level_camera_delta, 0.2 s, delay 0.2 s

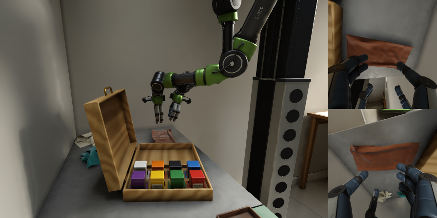R 43 265 983, -31 95 -4, 18 2 -98, 63, tips 0 -41 145, 12 39 146, -12 39 146. L -36 266 953, 1 99 12, -21 -12 97, 63, tips 0 41 145, 12 -39 146, -12 -40 147. Base. Camera 399, 0 22 98, 100 0 0

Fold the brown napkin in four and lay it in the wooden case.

R495499488492510499501t500500500i500500500m500501500 L488497511485517485501t500500500i500500500m500500500 B500500500
